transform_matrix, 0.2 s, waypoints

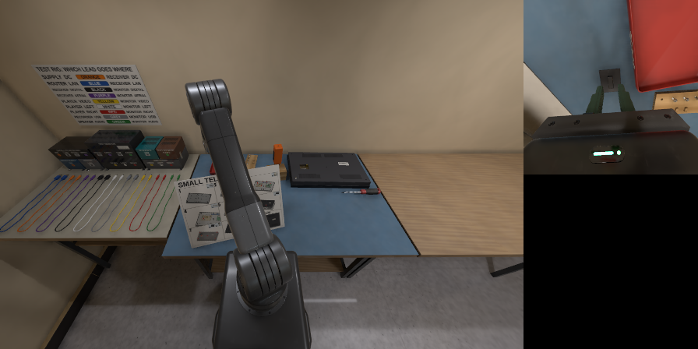R 604 175 65, 0 0 -100, 99 -12 0, 26. Base. Head 0 45. Camera -86 1 757, 71 0 -71, 0 -100 0
matrix: 0.123 0.992 0.000 0.604 0.992 -0.123 0.002 0.175 0.002 -0.001 -1.000 0.065; gripper: 0.026
base: 0.000 0.000 0.000
head: 0.001 0.785

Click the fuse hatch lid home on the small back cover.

matrix: 0.123 0.992 -0.001 0.604 0.992 -0.123 0.002 0.172 0.001 -0.001 -1.000 0.057
